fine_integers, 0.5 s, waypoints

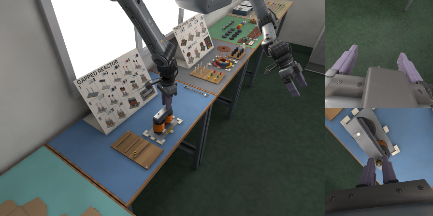R 126 -437 141, 0 0 -100, -97 25 0, 19. L 563 -1 209, 71 1 -71, 0 -100 0, 94. Base. Camera 647 -1016 799, -52 54 -66, 73 68 -1
12624,-43678,14058,19177,-24872,-24,1939,56258,-51,20903,-28991,-16,-11970,9400,0,0,0

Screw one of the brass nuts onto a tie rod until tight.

12699,-43395,14122,28294,-13805,-8,939,56263,-50,20907,-28992,-14,-11970,9400,4,2,0
